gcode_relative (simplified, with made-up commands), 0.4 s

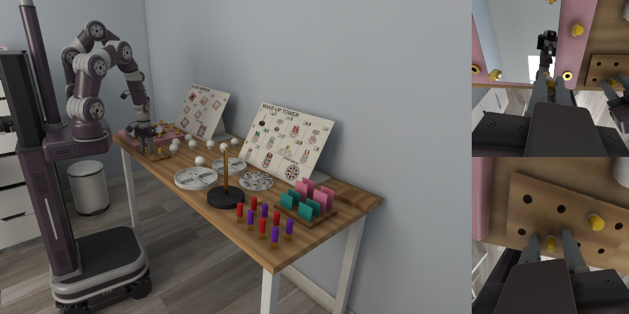R 314 4 29, 0 0 -100, 60 -80 1, 36. L 348 187 142, 0 -1 -100, 0 -100 1, 14. Base. Camera -4 -1439 600, 46 79 -40, 87 -50 1

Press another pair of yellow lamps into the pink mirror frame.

T1 G91 G1 X-0.4 Y-0.2 Z-0.1 A-0.1 B0.1 C0.0 S0.3
T2 G91 G1 X0.0 Y0.0 Z0.0 A0.0 B0.0 C0.0 S0.4
